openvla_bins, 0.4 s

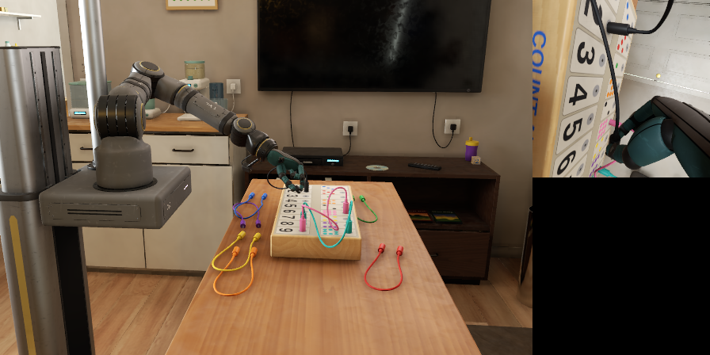R 77 26 1275, 22 79 -57, 96 -8 27, 1, tips 13 31 104, 13 51 105, 6 38 53. Base. Camera 465, 0 -97 -26

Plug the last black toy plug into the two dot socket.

136 111 122 181 126 142 0 128 127 129 128 129 129 128 128 128 128 128 128
